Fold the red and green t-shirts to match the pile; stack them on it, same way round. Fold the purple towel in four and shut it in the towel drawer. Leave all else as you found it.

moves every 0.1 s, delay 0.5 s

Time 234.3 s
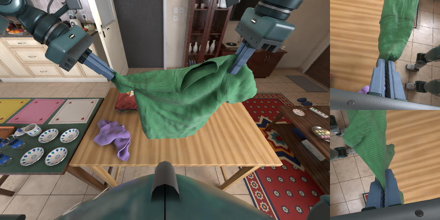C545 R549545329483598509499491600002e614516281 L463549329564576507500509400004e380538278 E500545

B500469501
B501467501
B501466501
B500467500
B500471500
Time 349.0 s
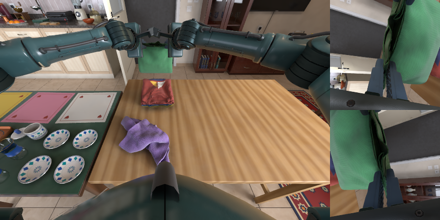C545 R504550403472539588498408540007e578529308 L477550402520539590502592460007e410531303 E500545

R497515513503500500500 L498515513503500500500
R499510508 L498509508
hold
R501499499501500500500
hold
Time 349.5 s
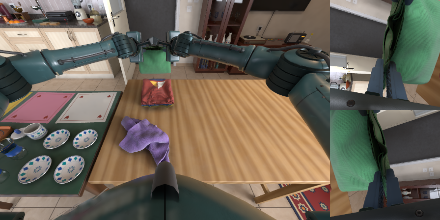C545 R502557411470533590498406534007e572536310 L476557410518533593502594466007e413537305 E500545

hold
hold
R500499500 L500500500
hold
hold
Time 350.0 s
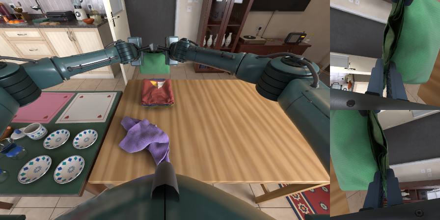C545 R502561415470531590498405531007e570540311 L475561413519530593502595469007e415540306 E500545

hold
hold
hold
hold
hold
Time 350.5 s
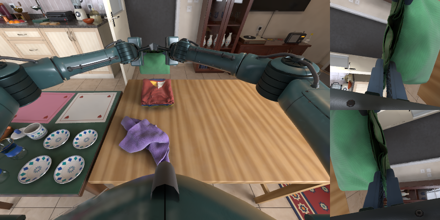C545 R502561415470531590498405531007e569540310 L475561413519531593502595469007e415540306 E500545

hold
hold
hold
hold
hold
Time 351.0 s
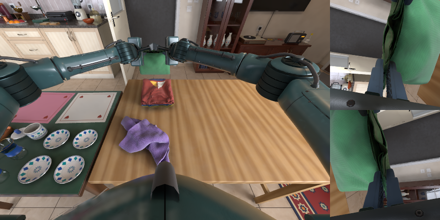C545 R502561415470531590498405531007e569540311 L475561413519531593502595469007e415540306 E500545

hold
hold
hold
hold
hold
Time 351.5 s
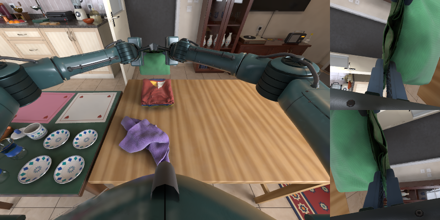C545 R502561415470531590498405531007e569540311 L475561413519531593502595469007e415540306 E500545

hold
hold
R504505500501500501500 L504505500501499499500
R508510501 L508510500
R507513500 L508514500e505505502
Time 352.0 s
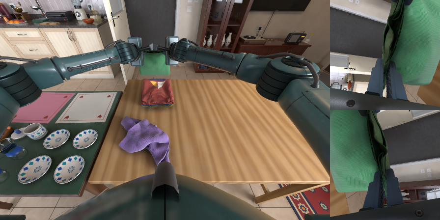C545 R502561415470531590498405531007e569540311 L475561413519531593502595469007e415540306 E500545

R502513498e504505499 L503513498e501506500
R500512494 L500512495e495507497
R500510492 L500511492
R501512490 L501510490
R501509490 L501509489
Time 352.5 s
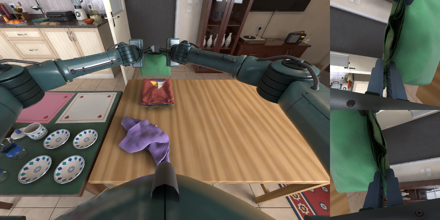C545 R503563415470530591498405531007e571541310 L477563413518530594503595469007e416542306 E500545

R501510488 L500510488
R501509487499500500500 L500510488499500500500
R501509487 L501509487
R501508487498500500500 L501509486499500500500
R500509486 L500508487498500500500
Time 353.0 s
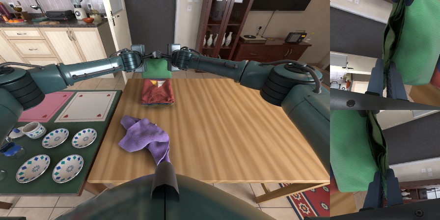C545 R504568412470530591498405531007e574543310 L478568410518530594503595469007e415543306 E500545

R501509486498500500500 L501508487
R501510486498500500500 L501510486498500500500
R501510487498500500500 L501511486498500500500
R501511487498500500500 L500511487498500500500
R501512486498500500500e506502497 L501511486498500500500
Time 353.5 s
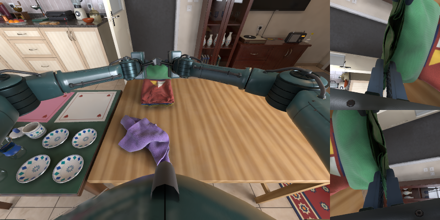C545 R504573404470532590498406533007e580547308 L478573403518531593503595468007e410547304 E500545

R500511486498500500500 L501511486498500500500
R501511487498500499500 L501511486498500500500
R501513487497500499500 L501514488497500500500
R501512488497500500500 L501512489497500500500
R501512488 L501512488
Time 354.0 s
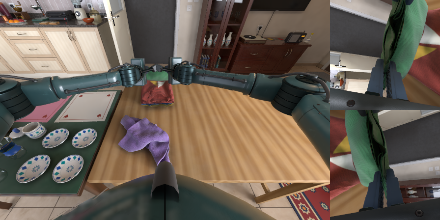C545 R505579397470535589498407536007e584549307 L478579395518535592503593464007e407549302 E500545

R501513488498500500500 L501512488498500500500
R500513488497500500500 L500513489497500499500
R501512489497500500500 L501513488497500499500
R500513488497500500500 L501514488497500500500
R501514488497500500500 L501514488497500500500
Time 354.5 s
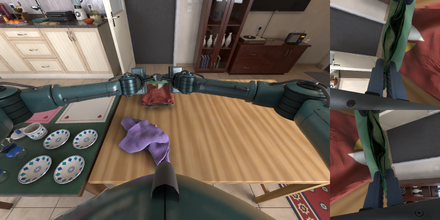C545 R505586390470539587498409540007e586553305 L479587389518539590503591460007e405553300 E500545

R501515489497500500500 L500514489497500500500
R501514489497500499500 L501514489497500500500
R501512491497500499500 L501512491497500500500
R500510493 L501510493
R501510494498500500500 L500510494498500500500
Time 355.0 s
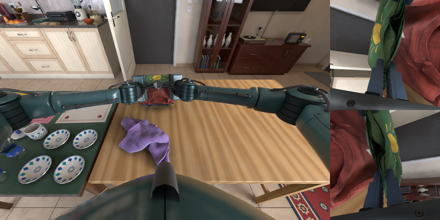C545 R506593384470543585498410544007e588555304 L479593383518543588503590456007e404555299 E500545

R501509494 L500509494
L500505496
hold
hold
hold
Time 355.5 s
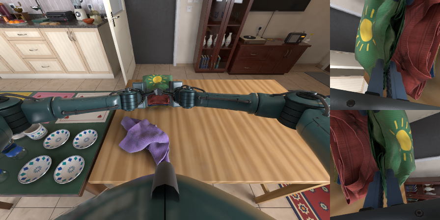C545 R506600379471547583497413549007e589559303 L480600377518547586503587451007e403558298 E500545

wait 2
R499496500499500500540e500493502 L500495502500500500540
R499491501499499500540 L500489503500501500540e499490502
R500488502500499500540 L500487503499501500540
R500489503500500500534 L500489503499500500539
R500492502 L500493502
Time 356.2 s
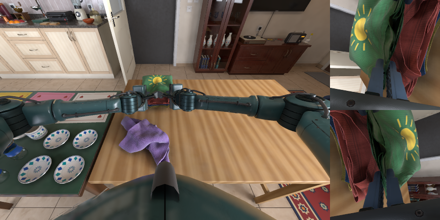C545 R506602378471548583497413549007e589559302 L480602376518548586503587451007e403559298 E500545

R500495501 L500495501
R500498500
hold
hold
hold
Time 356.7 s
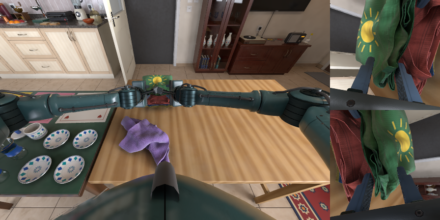C545 R506597379470549582497413550049e589555303 L480597378519549585503586450044e403555299 E500545

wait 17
R503499497 L498499496
R506498493 L495498492
R507498492 L494498490
R506498492 L494498491
R506498492 L494498491
R506498492 L494498491
